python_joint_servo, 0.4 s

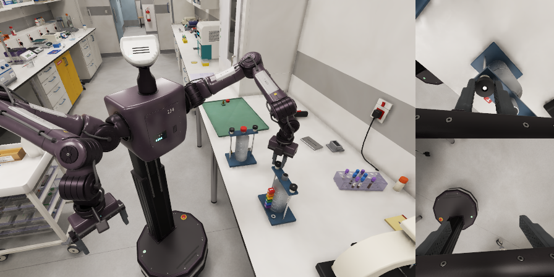R joints 15 133 -9 131 -66 37 130, 324 -378 314, 0 0 -100, 0 -100 0, 110. L joints 130 44 -139 94 -70 27 -132, 519 309 241, 0 0 -100, 100 9 0, 29. Torso joints 862. Base. Camera 773 -421 901, -55 59 -59, 73 68 -1
right.servo_j([0.266, 2.327, -0.155, 2.292, -1.154, 0.639, 2.267])
right.gripper.move(0.110)
left.servo_j([2.274, 0.763, -2.417, 1.640, -1.215, 0.464, -2.303])
left.gripper.move(0.029)
torso.move(0.862)
base.move(0.000, 0.000, 0.000)

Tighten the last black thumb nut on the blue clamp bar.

right.servo_j([0.264, 2.327, -0.154, 2.291, -1.153, 0.639, 2.267])
left.servo_j([2.274, 0.763, -2.418, 1.639, -1.216, 0.466, -2.303])
left.gripper.move(0.044)
